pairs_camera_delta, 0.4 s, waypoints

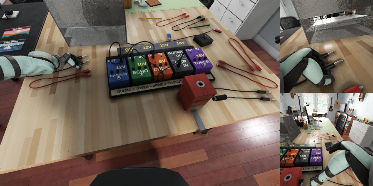R 363 -107 310, -63 27 73, 25 -82 52, 81, tips 13 -10 103, 18 89 104, 3 90 105. L -306 -149 655, 51 24 83, 42 77 -48, 4, tips 14 -26 89, 16 -48 89, 6 -37 60. Base. Head -1 44. Camera 472, 1 -54 -84

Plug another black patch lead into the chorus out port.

R: position x=+0 y=+0 z=+0 | L: position x=+0 y=-2 z=-2 grip=-4 thumb thumb_x=+2 thumb_y=-13 thumb_z=-5 index index_x=+2 index_y=+11 index_z=-5 middle middle_x=+0 middle_y=+0 middle_z=-4 | base forward=+0 left=+0 turn_left=+0.0
